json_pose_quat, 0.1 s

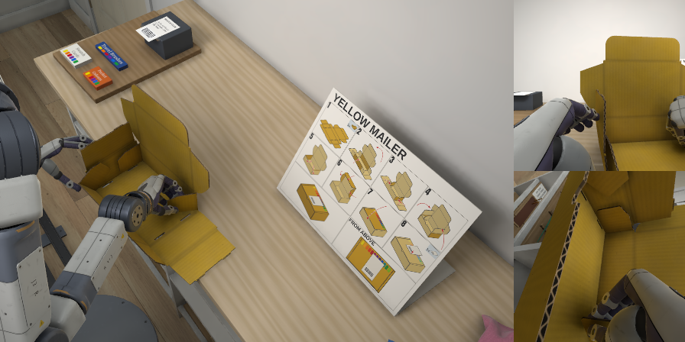R 354 -82 887, 58 -17 -80, 32 95 3, 0, tips 13 35 123, 21 46 124, 4 46 124, -12 46 121, -27 48 108. L 231 108 936, 61 -55 -58, -79 -31 -53, 91, tips 15 6 124, 21 -102 125, 4 -99 125, -13 -100 122, -28 -99 105. Base. Camera 72 -798 1907, 38 51 -77, 80 -60 0
{"right": {"position": [0.354, -0.082, 0.887], "rotation": [0.317, 0.160, 0.934, -0.039], "gripper": 0.000, "thumb": [0.013, 0.035, 0.123], "index": [0.021, 0.046, 0.124], "middle": [0.004, 0.046, 0.124], "ring": [-0.012, 0.046, 0.121], "little": [-0.027, 0.048, 0.108]}, "left": {"position": [0.231, 0.108, 0.936], "rotation": [0.005, 0.665, -0.588, 0.461], "gripper": 0.091, "thumb": [0.015, 0.006, 0.124], "index": [0.021, -0.102, 0.125], "middle": [0.004, -0.099, 0.125], "ring": [-0.013, -0.100, 0.122], "little": [-0.028, -0.099, 0.105]}, "base": [0.000, 0.000, 0.000]}

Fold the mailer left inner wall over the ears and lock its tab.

{"right": {"position": [0.354, -0.083, 0.882], "rotation": [0.312, 0.159, 0.936, -0.041], "thumb": [0.017, 0.072, 0.103], "index": [0.018, 0.024, 0.112], "middle": [0.005, 0.033, 0.117], "ring": [-0.012, 0.045, 0.121], "little": [-0.027, 0.047, 0.109]}, "left": {"position": [0.233, 0.100, 0.935], "rotation": [-0.007, 0.675, -0.575, 0.461], "index": [0.021, -0.101, 0.125], "middle": [0.004, -0.100, 0.125], "ring": [-0.012, -0.100, 0.122], "little": [-0.028, -0.100, 0.105]}}
